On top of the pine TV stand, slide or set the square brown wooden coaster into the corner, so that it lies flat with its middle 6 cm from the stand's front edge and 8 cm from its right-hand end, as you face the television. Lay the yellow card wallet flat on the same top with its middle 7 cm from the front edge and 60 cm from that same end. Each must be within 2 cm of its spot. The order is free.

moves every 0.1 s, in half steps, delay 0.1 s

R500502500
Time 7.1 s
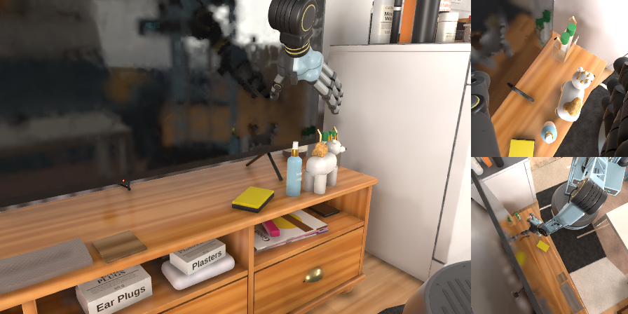C518 R551538496525573563591503460152t500408676i530590678m500590678r470590678e547382408

Ri500503499r500503499
Ri500513494r500513494
Ri500520490r500520490
Ri500528483r500528483
Ri500522485r500522485
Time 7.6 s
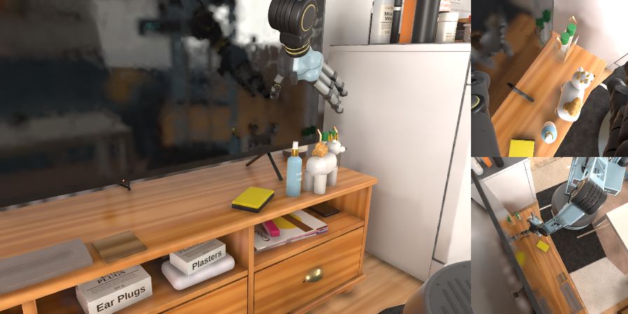C518 R551538496525573563591503460152t500408676i530606671m500590678r470606671e547382408

Ri500512491r500512491
Ri500506495r500506495
Ri500503497r500503497
hold
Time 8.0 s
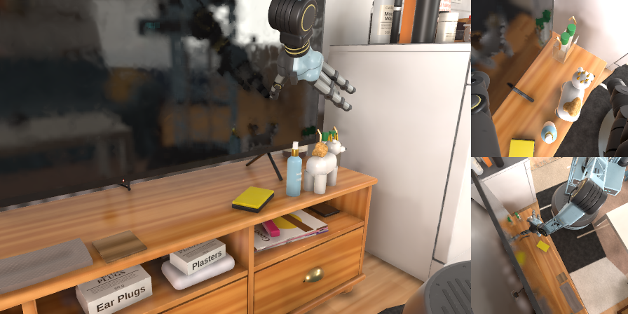C518 R551538496525573563591503460152t500407676i530623659m500590678r470623659e547382408

R495510491t500504500i500502498m500497500r500502498
R488520479502500498500t500507500m500493500
R476536459504502496500t500510500m500490500
R464552442509502493500t500510500m500490500
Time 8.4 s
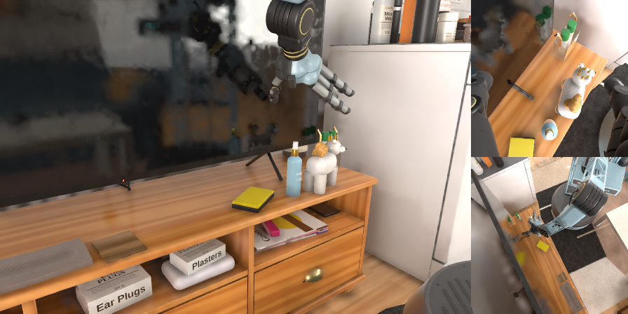C518 R550540494526573564591503460152t500411676i530622660m500586679r470622660e546384407

R457564433511502491500t500510499m500490499
R456570429513502491500t500508499m500490499
R453572432507502495500t500507499m500489499
R450578440496502498500t500506500m500489500
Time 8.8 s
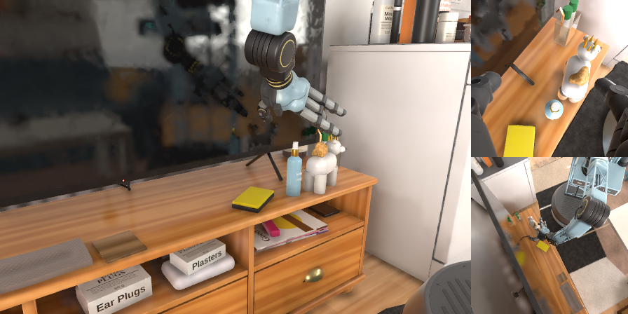C518 R540554478531566569591501458123t500424676i530622660m500571678r470622660e537398398

R451580452492502499500t500507500m500489500
R449582456490500503500t500508500m500494500
R445582456490500503500t500508500m500494500
R442580459492500503500t500509500
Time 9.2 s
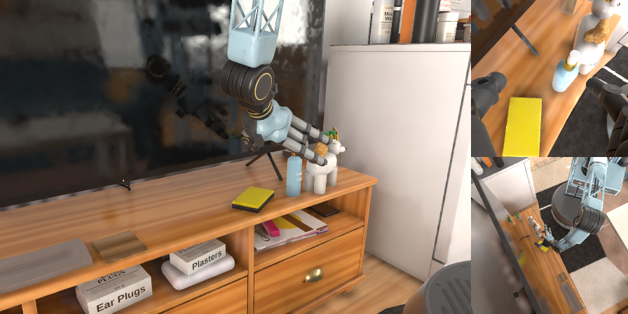C518 R529571468532569564590498457105t500432676i530622660m500560678r470622660e532412398

R446574464t500509500
R449564468t500504501i500501499m500487500r500501499
R461550475498500502500t500497500i500503497m500499500r500503497
R472536485t500499499
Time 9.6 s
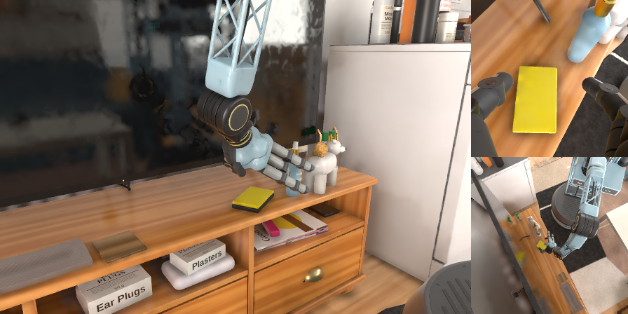C518 R518585460532571563590497456090t500439676i530621660m500552678r470621660e529426399

R483522490t500501499m500504500
Rt500505499i500505496m500503500r500505496
Rt500504500
Ri500503497r500503497
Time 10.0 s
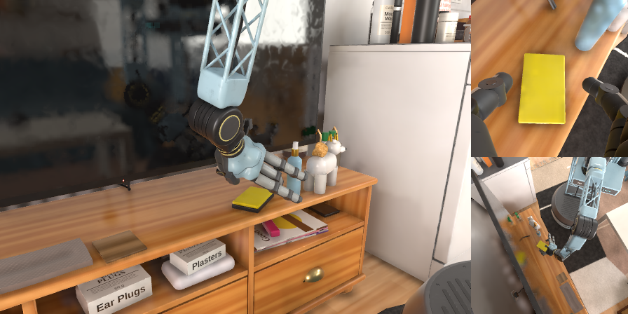C518 R515589458532572562590498456093t500440675i530623658m500556678r470623658e528432399

hold
hold
hold
R500504502
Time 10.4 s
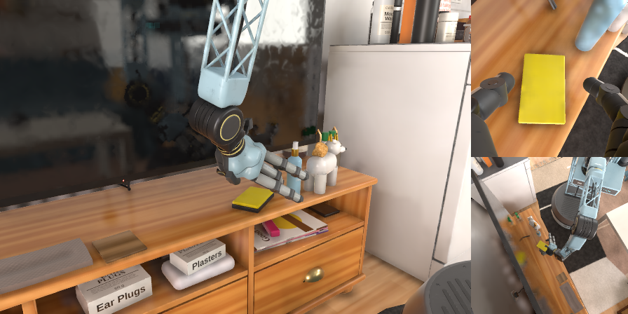C518 R515589459532572562590498456092t500441676i530625657m500556678r470625657e528432399

hold
hold
hold
hold
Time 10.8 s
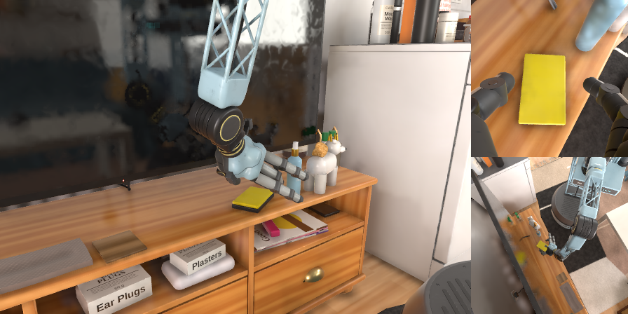C518 R515589459532572562590498456092t500441676i530625657m500556678r470625657e528432399

R500506502
R500510504500498500500
R500514504
R498514504
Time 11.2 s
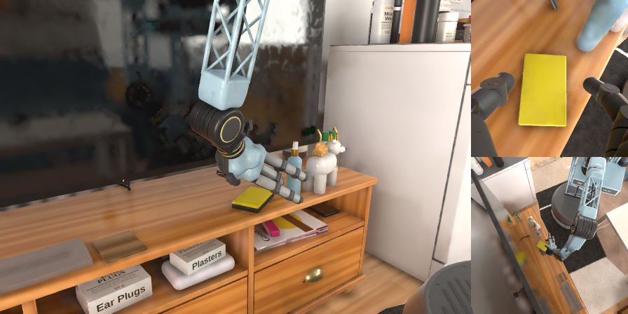C518 R515590459531572562590498457092t500441676i530625657m500556678r470625657e528433399

R498512504500500502500
R499512506
R500512504
R500512502
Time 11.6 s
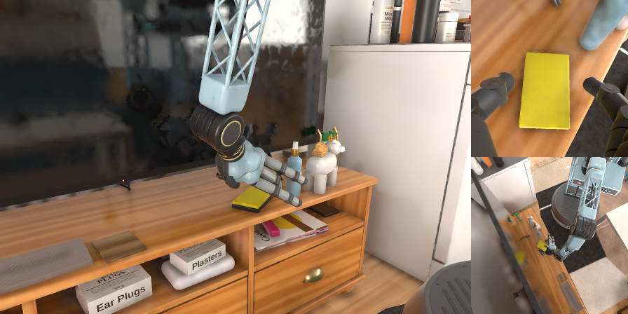C518 R514593460531572562590498457092t500441676i530625657m500556678r470625657e528435399

R500512500
R500514500
R500514500
R500512500
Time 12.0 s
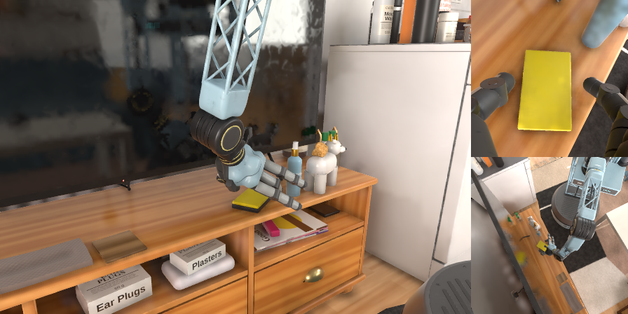C518 R514595460531572562590498457092t500441676i530625657m500556678r470625657e528437399

R500512500
R500512500
R500512500
R500512500
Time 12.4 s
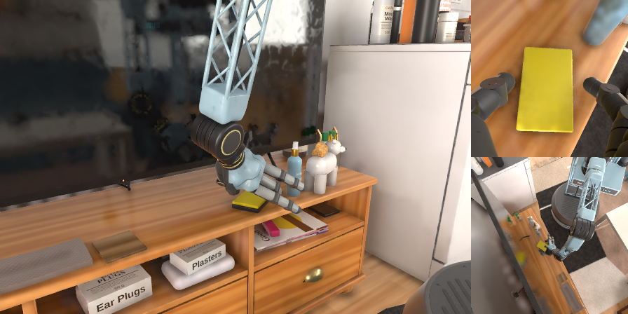C518 R514597460531572562590498457092t500441676i530625657m500556678r470625657e528439399

R500514500
R500514500
R500512500
R500512500
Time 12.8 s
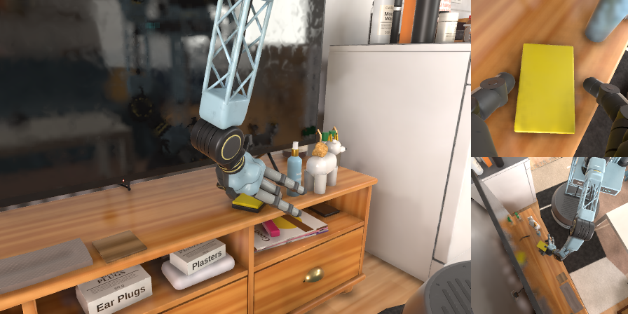C518 R514599460531572562590498457091t500442676i530625657m500556678r470625657e528442400

R500502500
hold
hold
hold
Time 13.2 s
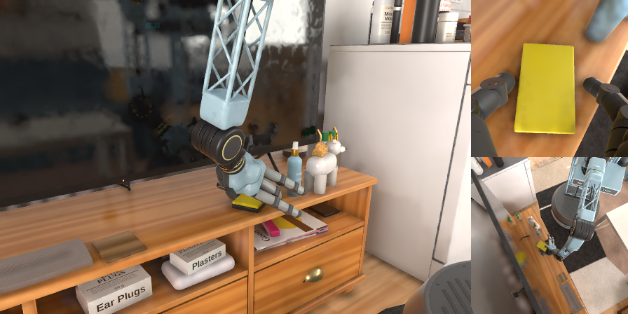C518 R514599460531572562590499457091t500442676i530625657m500557678r470625657e528442399

hold
hold
R500500500
hold
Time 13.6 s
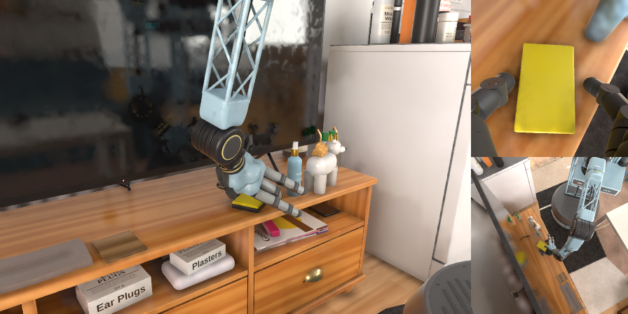C518 R514599460531572562590499457091t500441676i530625657m500557678r470625657e528442399

hold
hold
Rt500519500i500502499m500487500r500502499
Rm500488500
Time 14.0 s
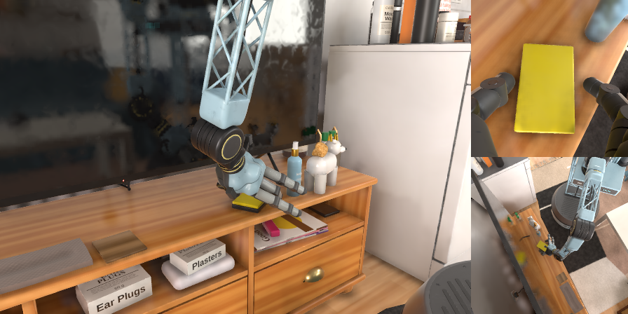C518 R514599460531572562590498457091t500442676i530625657m500556678r470625657e528441399

Rt500518500m500489500
Rt500517500i500501499m500490501r500501499
Rt500517499
R500502500t500519498m500489500
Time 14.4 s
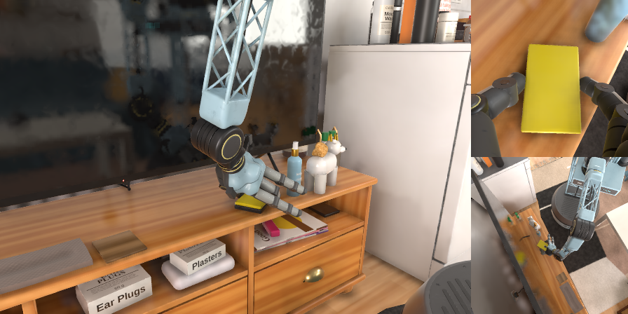C518 R514599460531572562590498457069t500458677i530626656m500550679r470626656e528441399

Rt500521496
Rt500522495
Rt500523494
Rt500523493
